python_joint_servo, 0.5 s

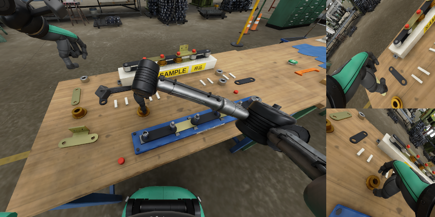R joints 73 15 -68 111 34 -94 59, 463 89 51, 1 0 -100, 94 34 1, 53, tips 15 13 124, 24 80 125, 6 80 125, -10 40 66, -21 40 60. L joints 110 72 -82 109 76 -76 38, 549 304 184, 1 1 -100, -100 0 -1, 29, tips 16 -16 107, 16 -77 107, 6 -43 74, -10 -40 66, -21 -39 60. Torso joints 198. Base. Head 0 40. Camera 162 0 390, 64 0 -77, 0 -100 0
right.servo_j([1.271, 0.257, -1.195, 1.931, 0.598, -1.635, 1.028])
right.gripper.move(0.053)
right.move_thumb(0.015, 0.013, 0.124)
right.move_index(0.024, 0.080, 0.125)
right.move_middle(0.006, 0.080, 0.125)
right.move_ring(-0.010, 0.040, 0.066)
right.move_little(-0.021, 0.040, 0.060)
left.servo_j([1.922, 1.255, -1.426, 1.899, 1.319, -1.326, 0.664])
left.gripper.move(0.029)
left.move_thumb(0.016, -0.016, 0.107)
left.move_index(0.016, -0.077, 0.107)
left.move_middle(0.006, -0.043, 0.074)
left.move_ring(-0.010, -0.040, 0.066)
left.move_little(-0.021, -0.039, 0.060)
torso.move(0.198)
base.move(0.000, 0.000, 0.000)
head.move(0.002, 0.697)

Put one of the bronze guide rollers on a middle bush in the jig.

right.servo_j([1.229, 0.269, -1.231, 1.919, 0.554, -1.580, 1.028])
right.move_index(0.024, 0.081, 0.125)
right.move_little(-0.022, 0.040, 0.059)
left.move_middle(0.006, -0.043, 0.073)
